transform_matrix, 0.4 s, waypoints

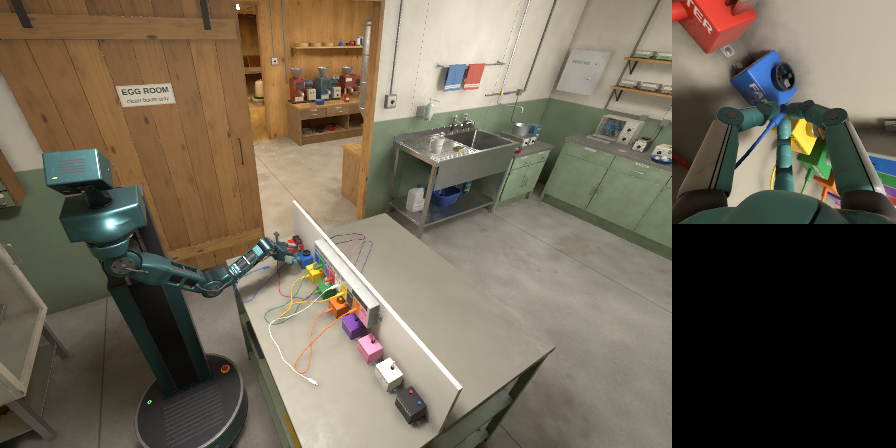R -28 650 953, -1 82 -58, 87 29 41, 11, tips 0 -15 152, 10 6 150, -13 8 152. Base. Camera 1079 210 1943, -71 42 -56, 49 87 3
matrix: -0.500 0.866 -0.006 -0.028 0.497 0.292 0.817 0.650 0.710 0.405 -0.576 0.953; gripper: 0.011; thumb: 0.000 -0.015 0.152; index: 0.010 0.006 0.150; middle: -0.013 0.008 0.152
base: 0.000 0.000 0.000

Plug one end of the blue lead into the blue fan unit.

matrix: -0.500 0.866 -0.006 -0.028 0.496 0.292 0.818 0.663 0.710 0.406 -0.575 0.945; gripper: 0.008; thumb: 0.000 -0.012 0.151; middle: -0.011 0.005 0.151
base: 0.000 0.000 -0.001
